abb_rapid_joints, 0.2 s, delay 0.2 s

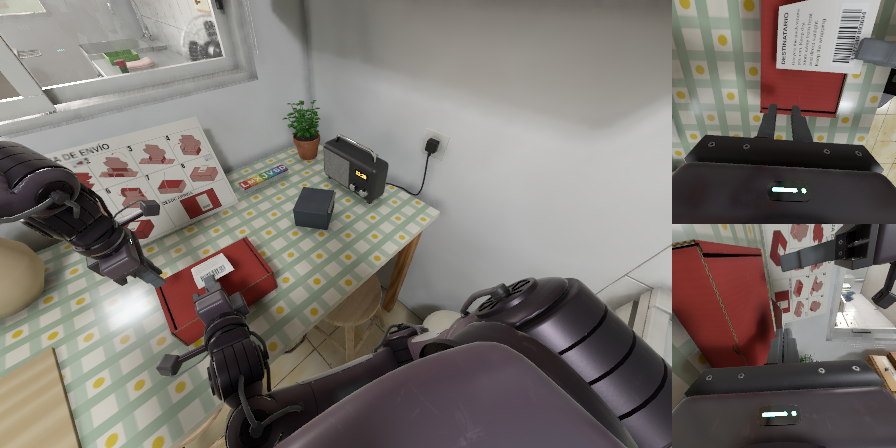R joints 16 8 -75 110 82 -32 -105, 492 19 135, 98 0 -20, 20 1 98, 0. L joints 110 23 -115 78 -69 25 61, 572 112 135, 1 -14 -99, -100 -9 0, 20. Torso joints 629. Base. Camera 122 -44 591, 58 -39 -72, -56 -83 0
T_ROB_R: MoveAbsJ [16.1,7.5,-75.1,109.9,82.4,-31.8,-104.6], vmax, fine, tool0;
T_ROB_R: g_MoveTo 0.2;
T_ROB_L: MoveAbsJ [109.9,23.4,-115.5,78.3,-69.5,25.2,61.4], vmax, fine, tool0;
T_ROB_L: g_MoveTo 20.3;
Set_torso [628.8];
Set_base [0.0,0.0,0.0];

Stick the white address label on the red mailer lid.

T_ROB_R: MoveAbsJ [12.6,7.6,-72.8,108.4,78.4,-28.8,-102.1], vmax, fine, tool0;
T_ROB_R: g_MoveTo 0.0;
T_ROB_L: MoveAbsJ [107.6,16.9,-114.5,74.1,-68.6,25.0,64.5], vmax, fine, tool0;
Set_base [0.0,0.1,0.0];
